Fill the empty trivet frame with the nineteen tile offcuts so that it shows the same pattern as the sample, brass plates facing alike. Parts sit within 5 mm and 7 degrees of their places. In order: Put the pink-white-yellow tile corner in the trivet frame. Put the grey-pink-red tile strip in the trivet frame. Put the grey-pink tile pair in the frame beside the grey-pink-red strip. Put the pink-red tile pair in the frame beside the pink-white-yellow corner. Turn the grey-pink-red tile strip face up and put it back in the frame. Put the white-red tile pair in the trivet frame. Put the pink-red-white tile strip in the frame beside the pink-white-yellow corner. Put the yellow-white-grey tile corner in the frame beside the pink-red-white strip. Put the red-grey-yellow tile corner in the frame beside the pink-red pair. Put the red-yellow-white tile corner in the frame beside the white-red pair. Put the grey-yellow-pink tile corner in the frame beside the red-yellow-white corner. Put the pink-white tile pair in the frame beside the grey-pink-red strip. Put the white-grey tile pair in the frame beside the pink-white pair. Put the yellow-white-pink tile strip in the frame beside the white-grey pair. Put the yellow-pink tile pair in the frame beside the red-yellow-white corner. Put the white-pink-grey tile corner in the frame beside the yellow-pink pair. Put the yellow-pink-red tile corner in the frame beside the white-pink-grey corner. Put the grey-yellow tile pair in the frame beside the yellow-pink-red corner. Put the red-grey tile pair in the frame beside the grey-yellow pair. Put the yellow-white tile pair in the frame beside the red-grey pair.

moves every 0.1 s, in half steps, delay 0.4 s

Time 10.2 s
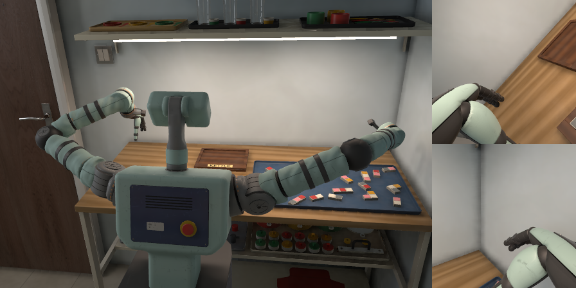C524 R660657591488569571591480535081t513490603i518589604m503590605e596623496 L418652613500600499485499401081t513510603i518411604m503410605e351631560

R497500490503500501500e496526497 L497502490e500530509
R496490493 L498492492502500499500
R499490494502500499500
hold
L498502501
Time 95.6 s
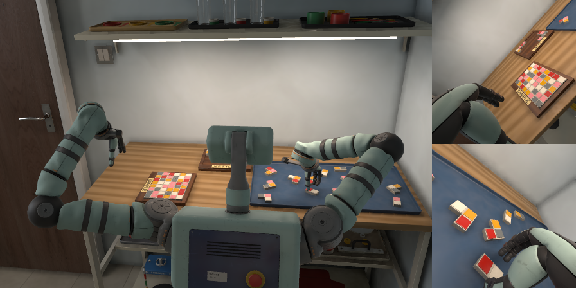C524 R587692570500600500567500574035t513516605i517563605m504563605e621621503 L416637535500600500486500401081t513510603i518411604m503410605e385640463

hold
Rm500501500
Rt500502500i500498500m500497500
Rt500504500i500495500m500495500
hold
Rt500504500i500496500m500495500
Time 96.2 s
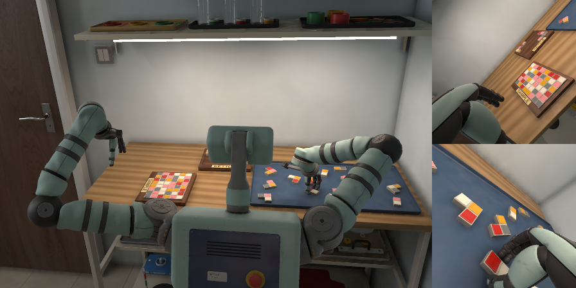C524 R587695570500600500567500574030t513518604i517561605m504561605e621622504 L416637535500600500486500401081t513510603i518411604m503410605e385640463

Rt500504500i500495500m500495500
Rt500502500i500499500m500499500
Rt500506499i500497499m500499499
Rt500509497i500496498m500498498
R501496497
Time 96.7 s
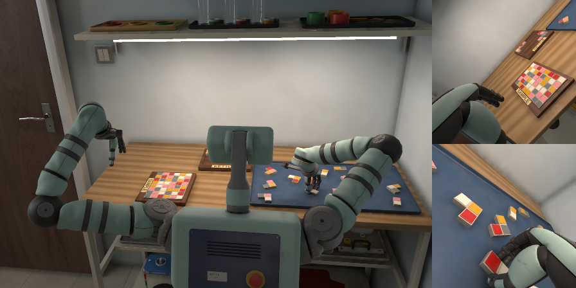C524 R587695571500600500567500574022t513521605i517556605m504555606e621622504 L416637535500600499486500401081t513510603i518411604m503410605e385640463

R501488497t500510498i500493499m500496499
R500478500i500493499
R501462511502494499500
R500450527503484496500t501509498
R499450561506468495500
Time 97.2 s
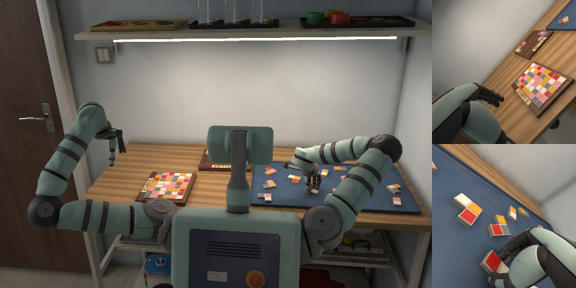C524 R587694570500600500567500574020t513523604i518555605m503555605e621622503 L416637535500600499486500401081t513510603i518411604m503410605e385640463

R498460595511452495500
R499480610515442495500
R501500609515442495500
R503518583513454498500
R502528553511470499500
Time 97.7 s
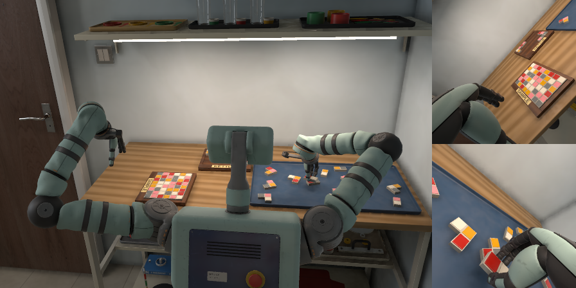C524 R587683584503600504548495588020t513522605i518555605m503555605e620621504 L416637535500600500486500401081t513510603i518411604m503410605e385640463

R501520524507484501500
hold
hold
R501498497
hold
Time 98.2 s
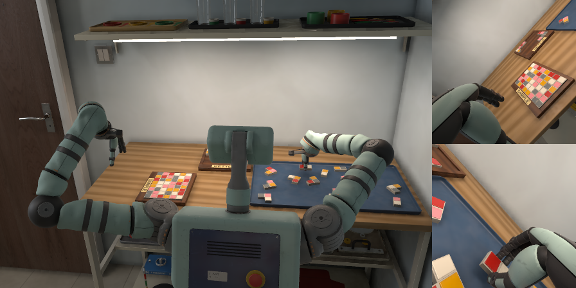C524 R588688605502599514513486598020t513522605i518555605m503555605e620630512 L416637535500600499486500401081t513510603i518411604m503410605e385640463

B503505500
B509513500
B516522500
B522531500
B527539500
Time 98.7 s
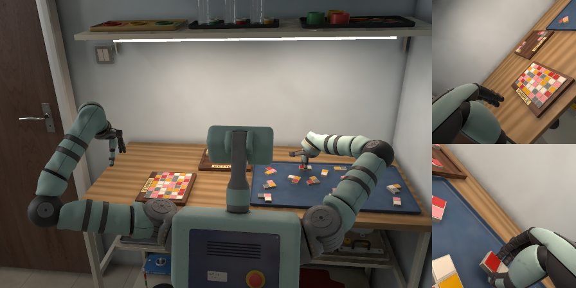C524 R587688605501599515513485598020t513522605i518555605m503555605e619630512 L416636535500600500486500401081t513510603i518411604m503410605e385640464

B532544500
B535548500
B536551501
B536552501
B536552500
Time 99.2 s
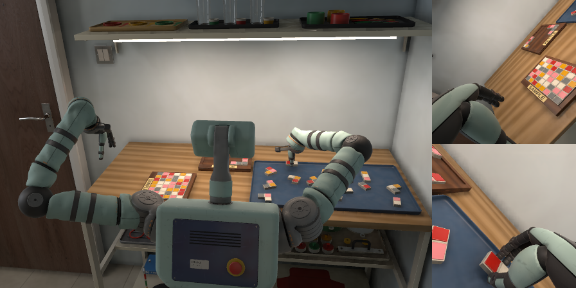C524 R571688621501599515513485598020t513522605i518555605m503555605e603631528 L399637551500600499486500401081t513510603i518411604m503410605e369640479

B535550500
B532545500
B528539500
Rt502510497 B523533500
B517525500
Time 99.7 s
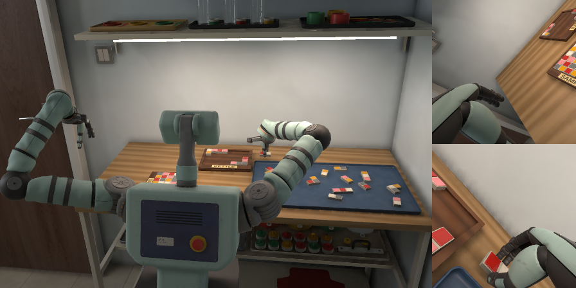C524 R545688645502599515513485598020t513522605i518555605m503555605e578630552 L373637575501600499486500401081t513510603i518411604m503410605e343640503

B511516500
B505506500
hold
hold
hold
